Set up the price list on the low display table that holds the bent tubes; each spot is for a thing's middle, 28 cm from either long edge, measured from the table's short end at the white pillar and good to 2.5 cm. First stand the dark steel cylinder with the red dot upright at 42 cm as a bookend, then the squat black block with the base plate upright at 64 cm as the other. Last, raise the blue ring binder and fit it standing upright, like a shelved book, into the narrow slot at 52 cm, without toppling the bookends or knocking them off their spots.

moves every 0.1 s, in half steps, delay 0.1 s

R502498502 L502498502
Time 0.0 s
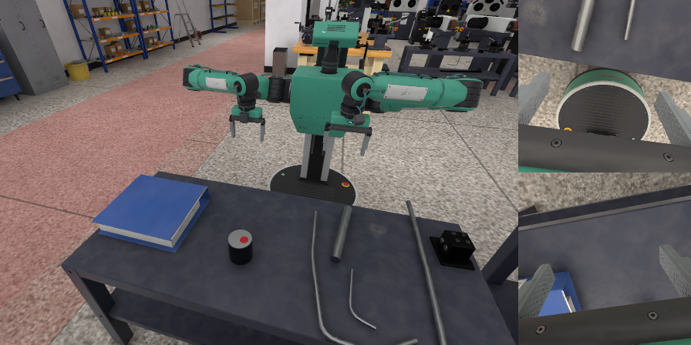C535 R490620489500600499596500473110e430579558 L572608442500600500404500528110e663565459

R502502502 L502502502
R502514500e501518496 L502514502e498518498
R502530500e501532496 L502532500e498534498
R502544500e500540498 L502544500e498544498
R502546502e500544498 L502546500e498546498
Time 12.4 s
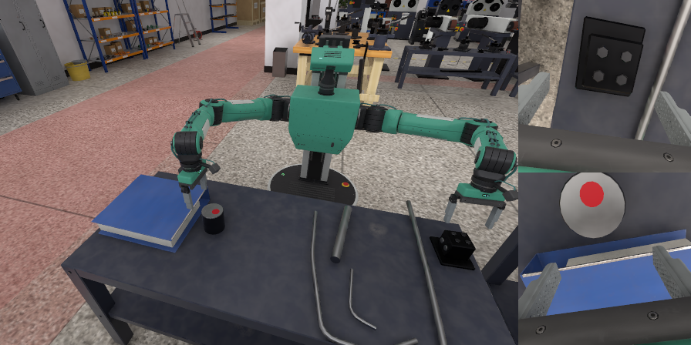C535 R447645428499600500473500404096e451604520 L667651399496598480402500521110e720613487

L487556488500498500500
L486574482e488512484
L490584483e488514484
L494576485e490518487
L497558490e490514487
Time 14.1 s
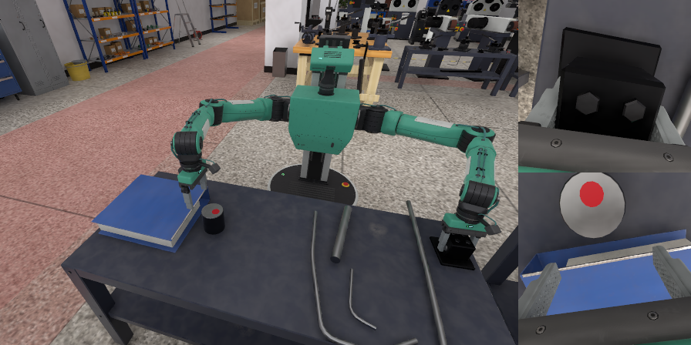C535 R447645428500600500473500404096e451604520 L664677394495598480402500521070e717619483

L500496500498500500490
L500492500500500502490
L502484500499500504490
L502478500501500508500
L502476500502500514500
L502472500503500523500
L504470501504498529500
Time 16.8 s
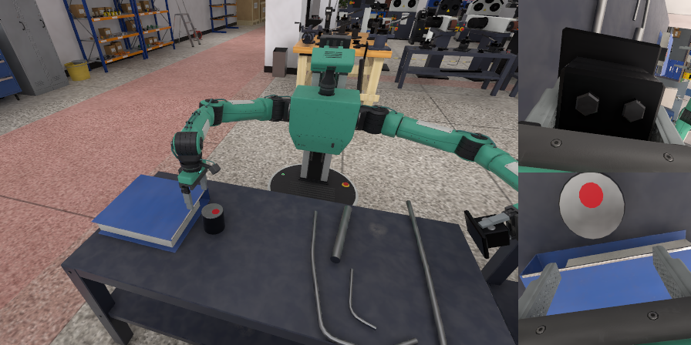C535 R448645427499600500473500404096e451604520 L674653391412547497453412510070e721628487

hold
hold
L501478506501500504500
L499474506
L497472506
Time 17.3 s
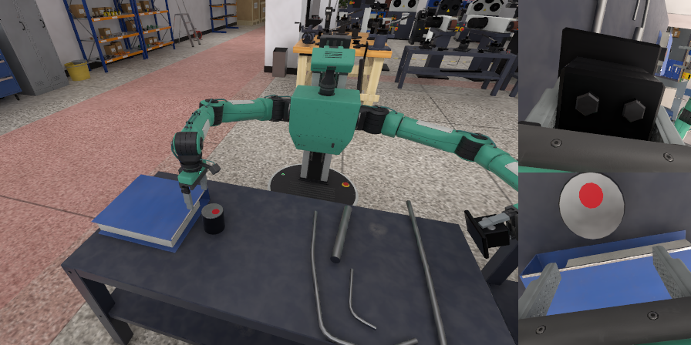C535 R448645427499600500473500404096e451604520 L674653392412547498453412509070e721628487

L497472506
hold
hold
L487476506
L469476506
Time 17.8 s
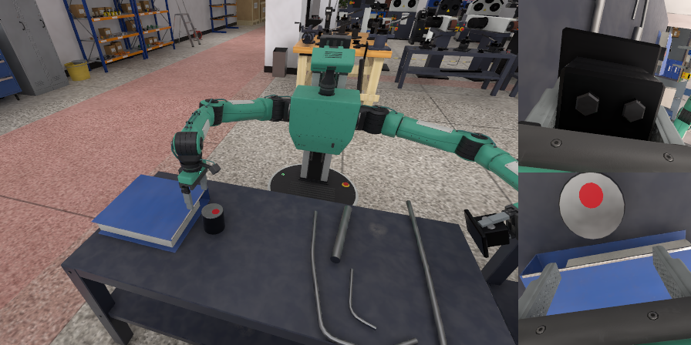C535 R448645427499600500473500404096e451604520 L673652392412547498453412509070e721627487

L446476509499502506500
L430478511
L412478510499502504500
L401476513
L393474514
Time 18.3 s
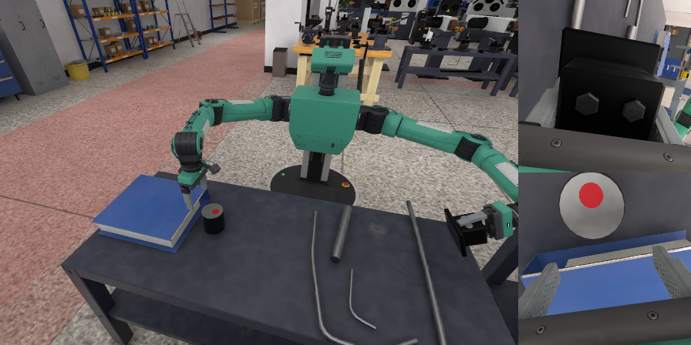C535 R448645427499600500473500404096e450604520 L655652393411546498454412509070e721628487

L395474512499502504500
L393474512499504504500e472500468
L395476512e472496470
L393476514e467496463
L395474514497502504500e464500465
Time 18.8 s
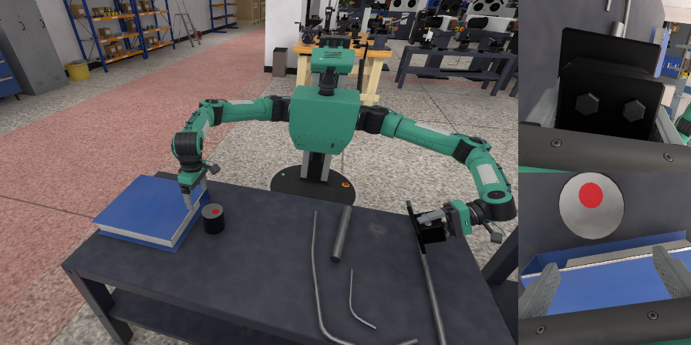C535 R448645427499600500473500404096e451604520 L625652396411546500454412510070e716629482

L393476512e459496460
L394474510e453496457
L393476512500502502500
L395472512
L395472512
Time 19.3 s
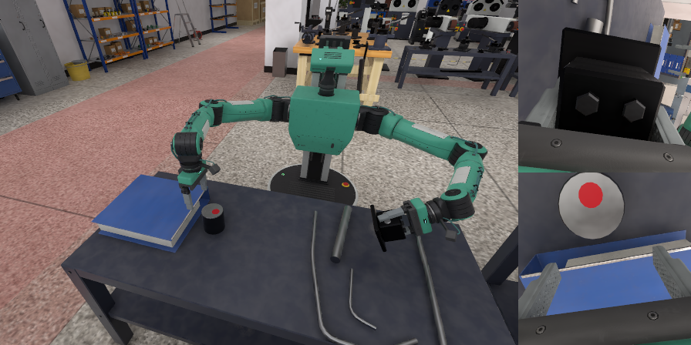C535 R447645427499600500473500404096e451604520 L596652399412547502454412511070e706628472

L393472512e437492457
L393474512499502506500e435486459
L393472512e428488462
L396476510e426494462
L396472510497502504500e420494463
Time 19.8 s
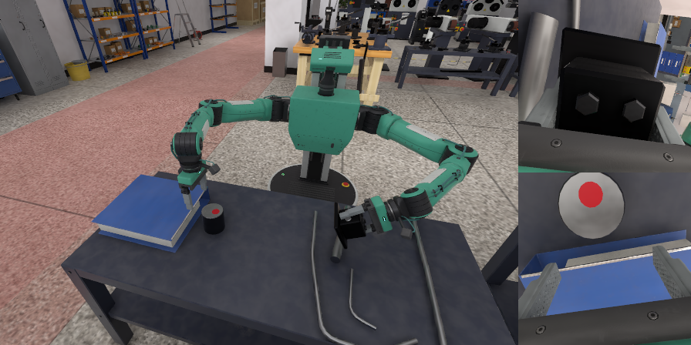C535 R447645427500600500473500404096e451604520 L566652402411546503455412511070e689626462

L395474512e416494466
L395472512e415494470
L395472512499500504500e411496474
L398474510e408498478
L408480510497500504500e414502482
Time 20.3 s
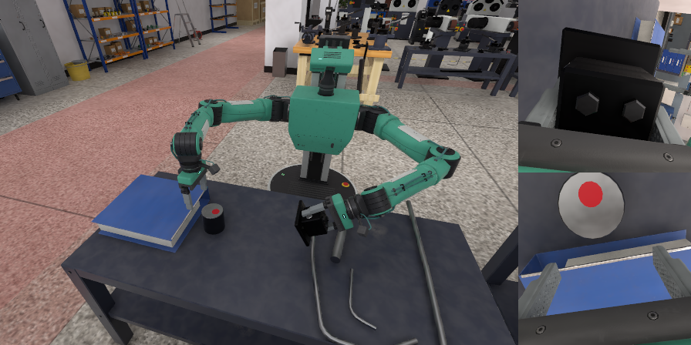C535 R447645427500600500473500404096e451604520 L537652404412546504454412512070e667624453

L424492508498502502500
L453512506496500499500
L477528503496498497500
L494534501495500493500
L496524501493500489500
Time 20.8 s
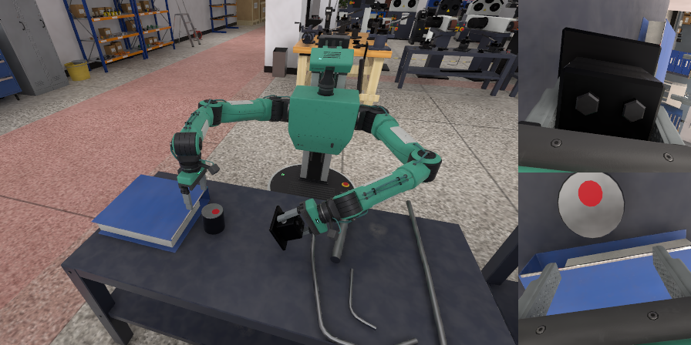C535 R447645427500600500473500404096e450604520 L521661406414551504450414514070e651626451

L494506503492500481500
L491490509492500473500e450438499
L489478507490500470500e445426505
Re507504493 L491476505488500470500e434444507
L491478505488500468500e438446512
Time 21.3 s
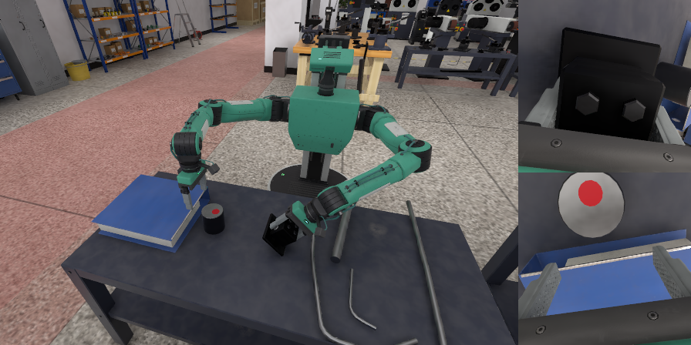C535 R447645428500600500473500404096e450604521 L517668407430571500430431520070e640616451

L493480505488500468500e435450515
L493480505488500468500e429458517
L493482505488500468500e427470518
L493484505488500468500
L493486505488500468500
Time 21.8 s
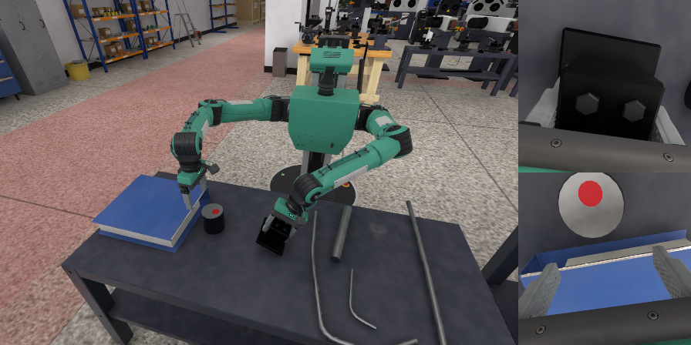C535 R447645428500600500473500404096e450604520 L514671408458590492412461526070e621604456

L496486503488500468500
L497484504490500468500
L500484502490500472500
L500484502491500477500
L504480501492498483500
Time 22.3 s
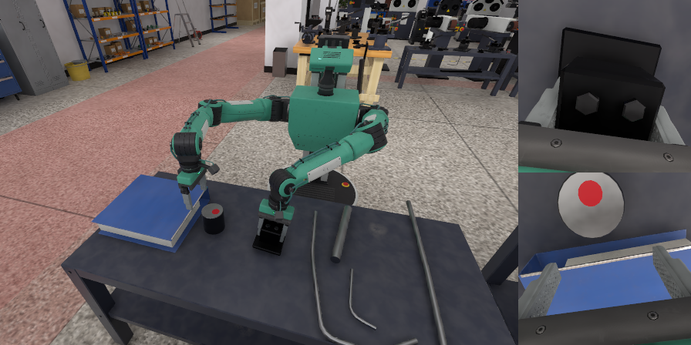C535 R447645428500600500473500404096e451604520 L511675409486598483405491528070e601603463

L504476503495500489500
L506472501497500496500
hold
hold
hold
R503510506500500500514 L504492501498500498524
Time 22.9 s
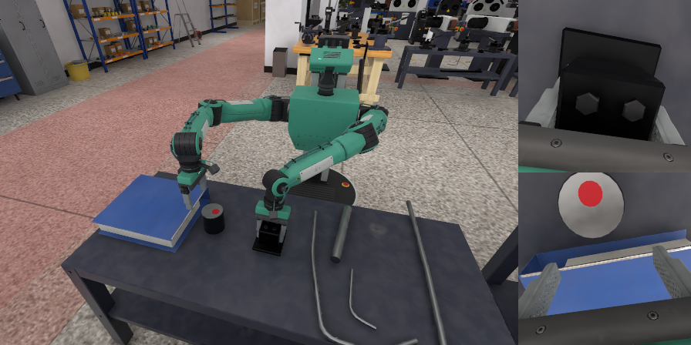C535 R447645428500600500473500404096e451604520 L511676409493598481404499528070e595605466

R505530509 L504490503
R503558508e492526501 L505478509
R501582504e492532503 L505474511
R502590502 L506448515
R500588502 L509422519
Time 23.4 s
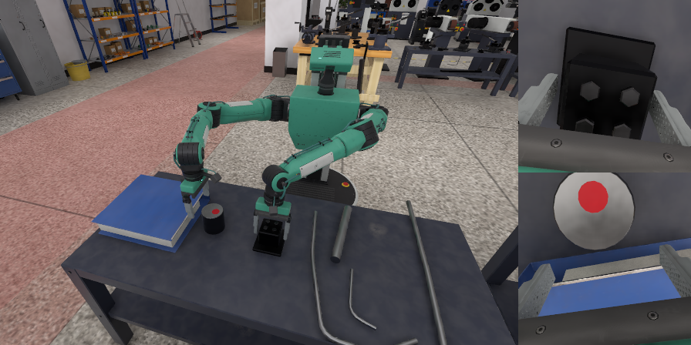C535 R447657429500600500473500404110e448609522 L511672409494598480404500528094e595603466

R485568506 L521410525
R468544512 L534416529e540436503
R453520516 L558434534
R443504519 L580458539
R435496519 L592474539
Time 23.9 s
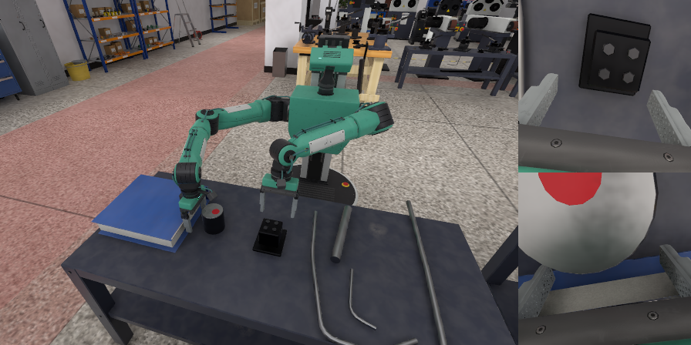C535 R441674430500600500473500404110e445617524 L519651416494598480404500528094e607586466

R433496521 L594478539e597452497
R435496521 L594478539e592456504
R439494520 L592478539e592464506
R449496517 L588480536e586472508
R462496513 L581482531e577478510
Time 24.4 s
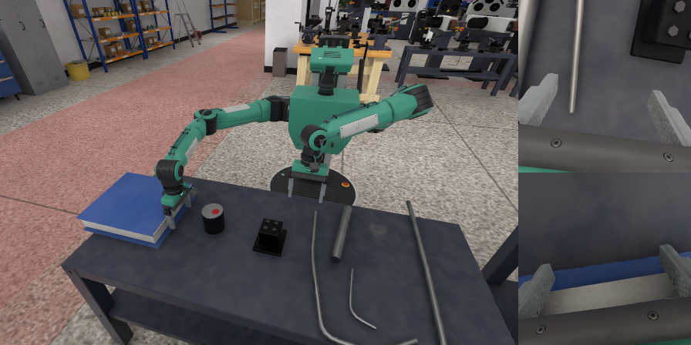C535 R424674435500600500473500404110e443618527 L544645426494598480404500528094e634572467

R479496507 L563488525
L542492518
L521496509
L508498503500500500500
hold
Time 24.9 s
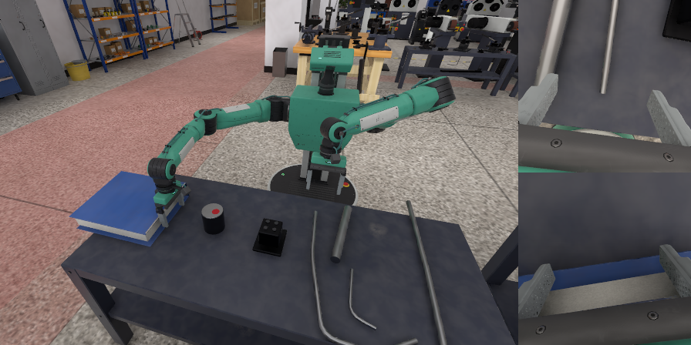C535 R419674437500600500473500404110e442619527 L558642432494598480404500528094e649568469

hold
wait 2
L502500500
L504502499
L506504499
hold
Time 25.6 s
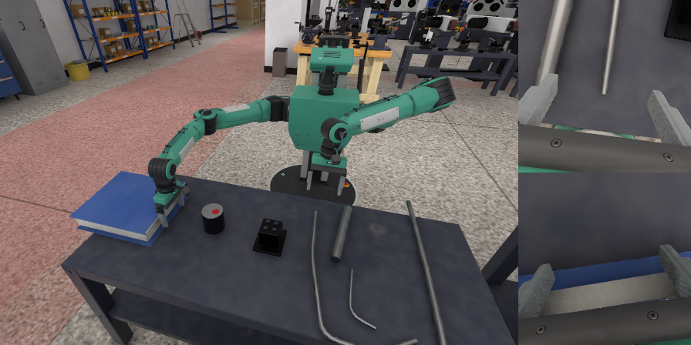C535 R419674437500600500473500404110e442619527 L559643432494598480404500528094e649568469

hold
R504494501 L502498500
R506478501
R510456499
R510428501500498502500e509464495
R505414505499492508500
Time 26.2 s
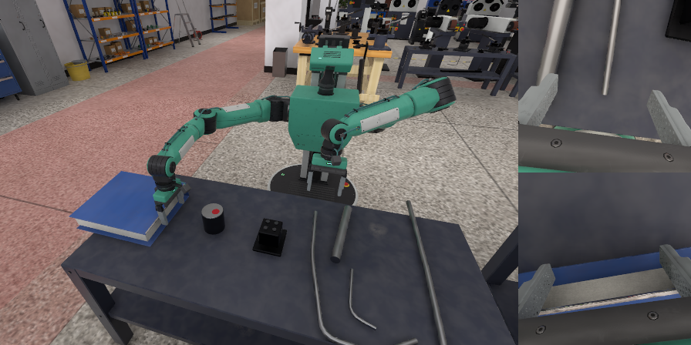C535 R419670437500600500472500404110e442617528 L559643432494598480404500528094e650569469

R489424519500484516500
R472450530501478522500
R463474535502474527500
R461484535502474527500
R459488537500474526500
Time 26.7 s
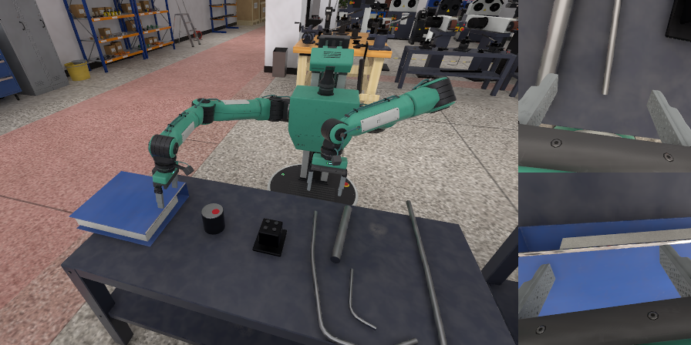C535 R415655442484599499488497401110e439608534 L559643432494598480404500528094e650569469

R459488537500474526500
R461490535502474527500
R459488533502474527500e482494544
R461488535500474526500e481492550
R461488535500474526500
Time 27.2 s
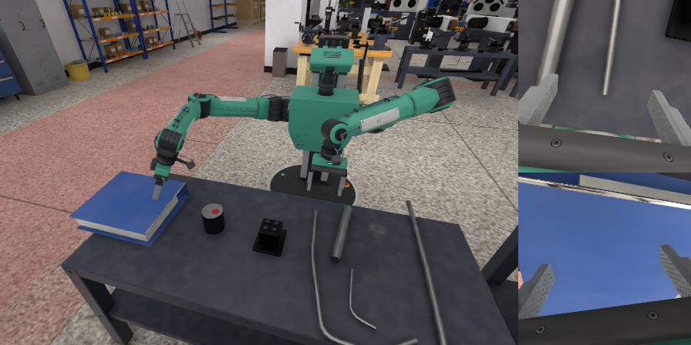C535 R403653452460592494514499401110e433606548 L559643432494598480404500528094e650569469

R461488535502474527500
R461488533502474527500
R461488533500474526500
R461488533500474526500
R461486533500474526500
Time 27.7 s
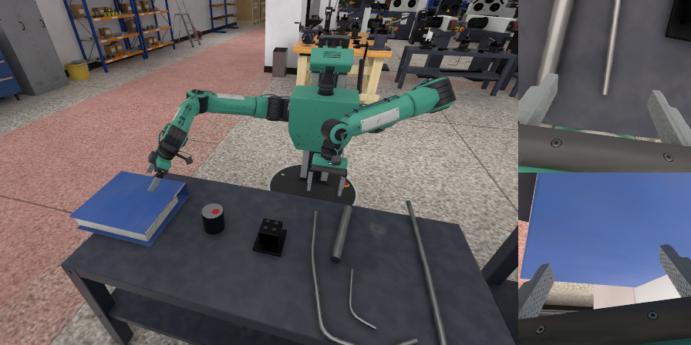C535 R392650461441579483537507407110e428608564 L559643432494598480404500528094e650569469

R461486533500474526500
R463486533502474527500
R463486531502474527500
R463486531500474526500
R465488532500474526500
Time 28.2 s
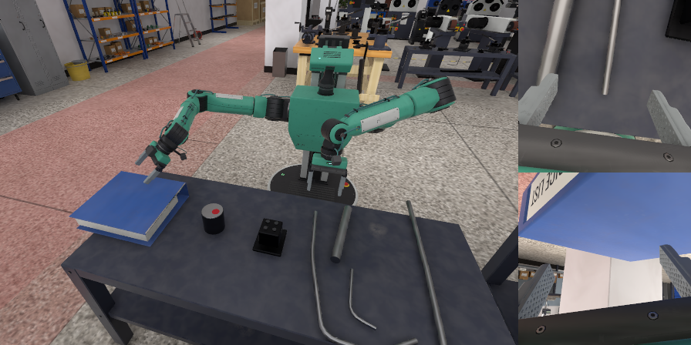C535 R381648470430563468556521420110e424613581 L559643432494598480404500528094e650569469

R467488532501476524500
R470488530501478522500
R477488523502482518500
R486492514500488512500
R495494507499494506500
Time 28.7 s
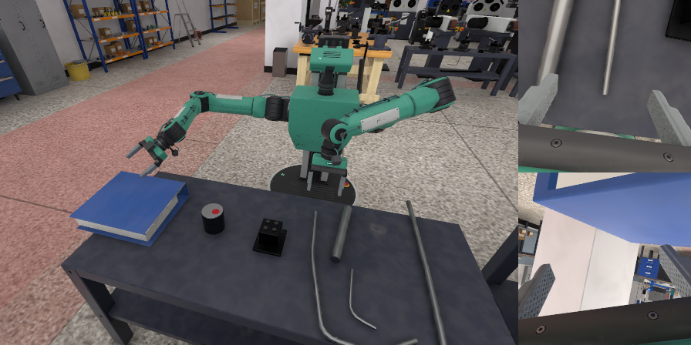C535 R373645478426548453566535433110e424620596 L559643432494598480404500528094e650569469

hold
hold
hold
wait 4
R495494505499496506500
R488492513501490510500
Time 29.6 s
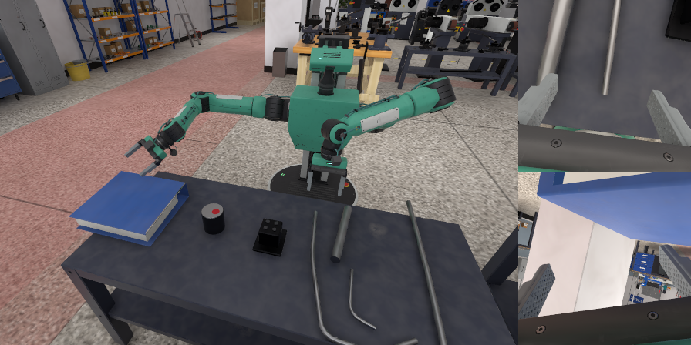C535 R372645479426546451567536435110e424621598 L559643432494598480404500528094e650569469

R479490523502482516500
R472488527501478522500
R469488532501476524500
R469486532500474526500
R467486532500472526500
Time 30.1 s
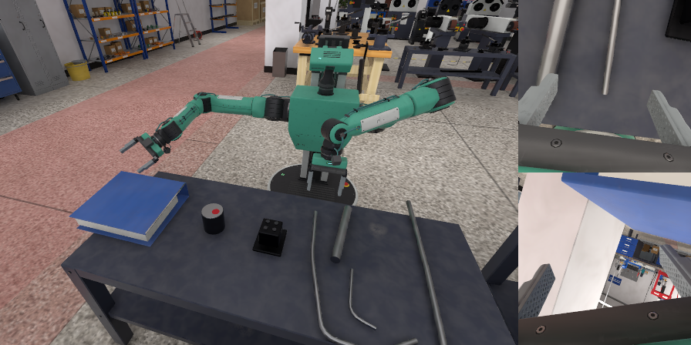C535 R365643484429535439569549447110e426626608 L559643432494598480404500528094e650569469

R469488532500472526500
R469488534502474527500
R471490532502474527500
R474494527500474526500
R479498523501474524500e506494517
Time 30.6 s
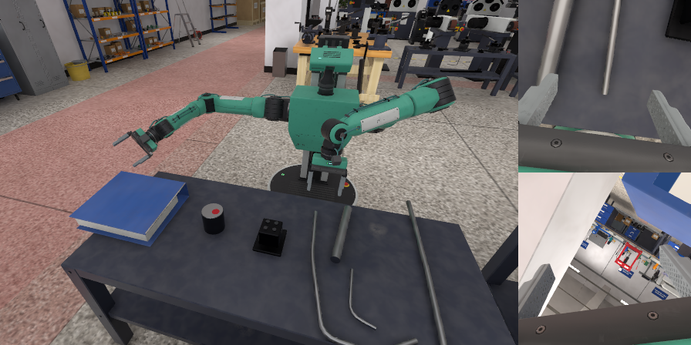C535 R356641493440519422566567465110e430631620 L559643432494598480404500528094e650569469

R487498518502482516500
R494496511501492510500
R499498504499494506500
R498498502499496504500
R497500506499496504500e499476496 Le496500499
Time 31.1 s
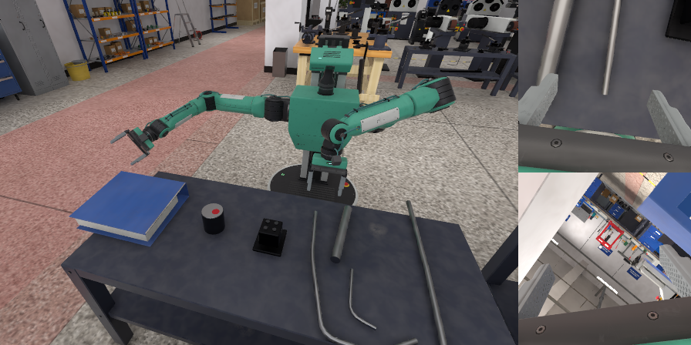C535 R353641497449511415560576474110e431628622 L559643432494598480404500528094e650569469

R497498508499496504500e499468496 Le498500500
R497500506501496504500e499468494 Le496500499
R502498500501496504500e498472488
R502500500499496504500e497480490
R500500502499496504500
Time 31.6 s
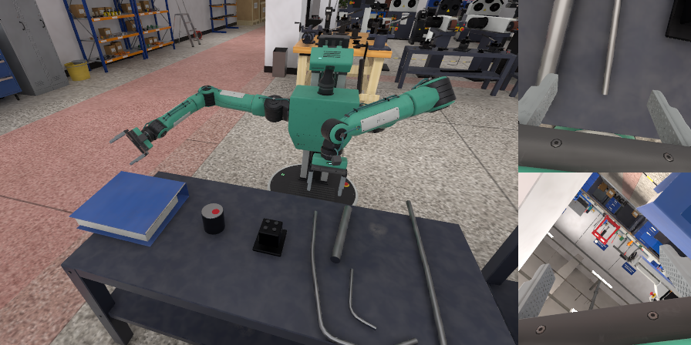C535 R352641498452510413558578477110e430620621 L559643432494598480404500528094e650569469

R499500504499496506500
R499500504501494504500
R495504507501490510500
R492514513501482520500
R492520511501474524500
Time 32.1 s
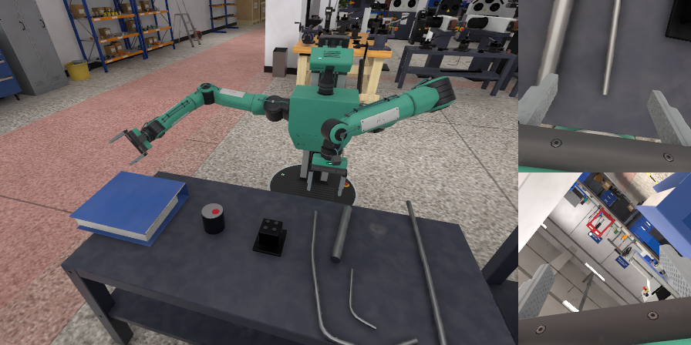C535 R351642499457507410554582480110e430617620 L559643432494598480404500528094e649568469

R497526510500472526500
R499530508500474526500
R501534506500474526500
R504538503502474527500
R506544499502474527500
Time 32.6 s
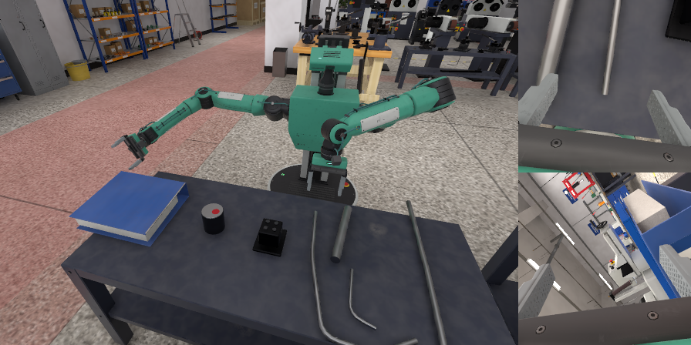C535 R349650501479500402536593492110e428622613 L559643432494598480404500528094e650569469

R508546497501474524500
R508548497501474524500
R508546497500474526500
R508544497501476524500
R508536499501480520500
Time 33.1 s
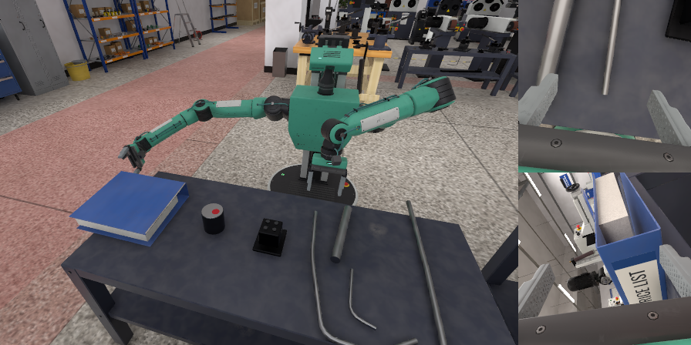C535 R351664500504500400512599500110e425636601 L559643432494598480404500528094e650568469

R506526501500486514500
R504512501499492508500
hold
hold
hold
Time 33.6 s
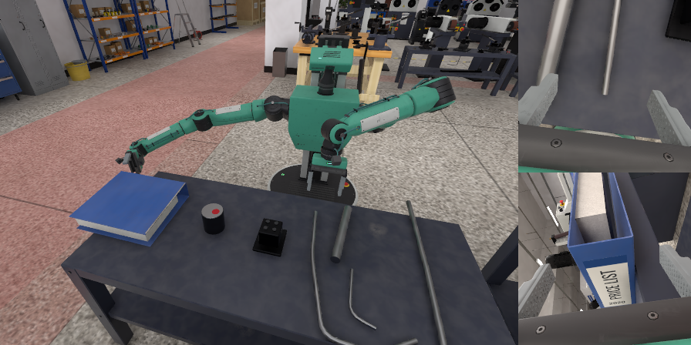C535 R352670500516501401501600501110e425644590 L559643432494598480404500528094e650568469

R504498499
R506496487
R506494469
R509496445
R514496429
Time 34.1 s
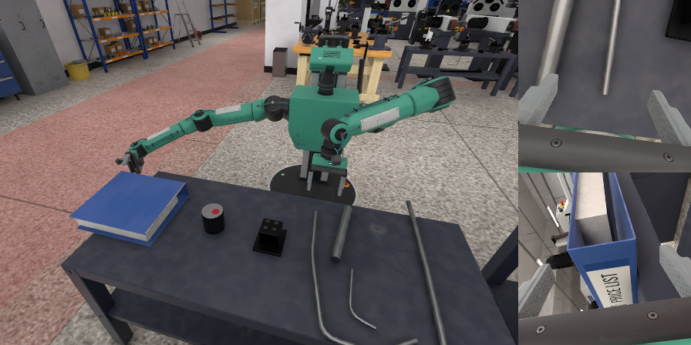C535 R352670496516501401501600501110e425644588 L559643432494598480404500528094e650568469

R514496423
R514496427
R512496443
R507496465
R504496484
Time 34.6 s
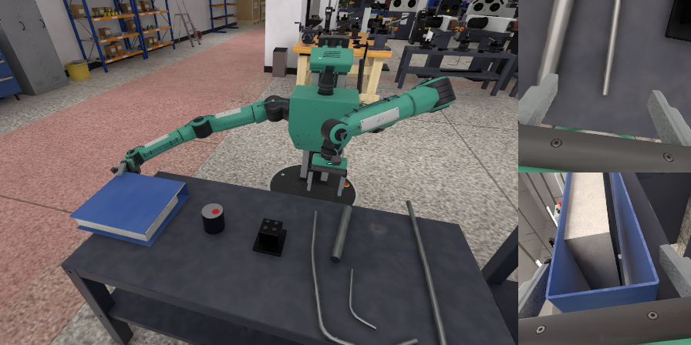C535 R355670477516501401501600502110e427648575 L559643432494598480404500528094e649568469

hold
hold
hold
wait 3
R504496503
hold
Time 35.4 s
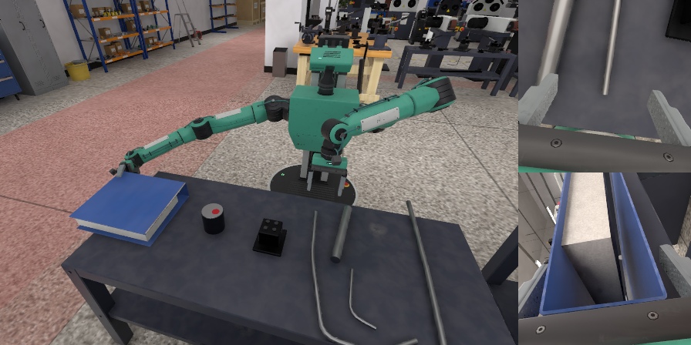C535 R355670475516501401501600501110e427648573 L559643432494598480404500528094e650568469

hold
hold
R504496501500500500460
R504496501500500500460
R504496501500500500460
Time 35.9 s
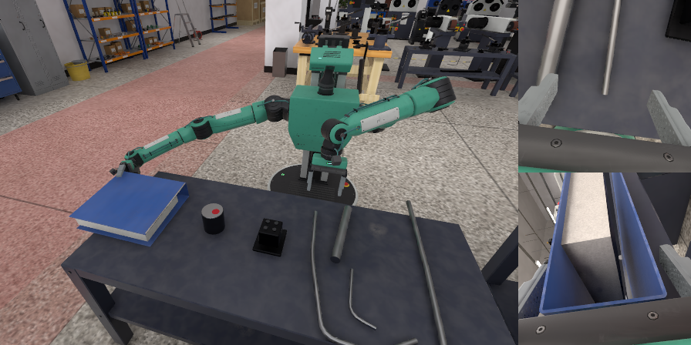C535 R356670475516501401501600502100e427648573 L559643432494598480404500528094e650568469

R504496501500500500460
R504496501500500500490
R504496501500500500490
R504486501501500504490
R508468499503500510500
R512444498505500521500
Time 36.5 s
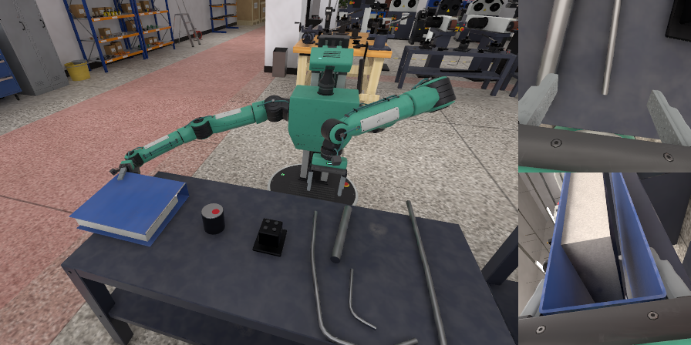C535 R356670475515502401501600502078e427648574 L559643432494598480404500528094e650568469

R521420497508500529500
R527410496509498536500
R535404495509498538500
R539408493509498536500
R546408490509498536500
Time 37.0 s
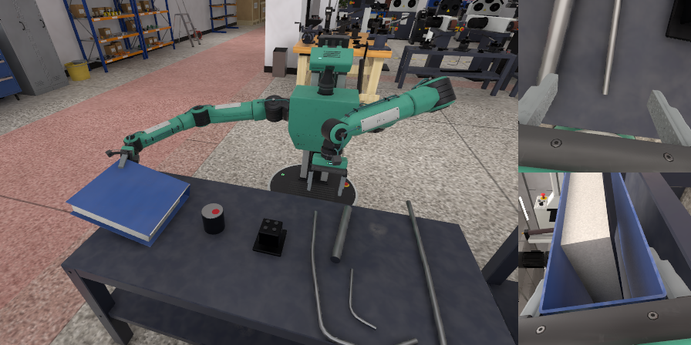C535 R361651473512514402473596510078e424635589 L559643432494598480404500528094e650568469

R552414489507496535500
R558418488507496537500
R562422486507496535500
R565426485507496535500
R571432483508496533500
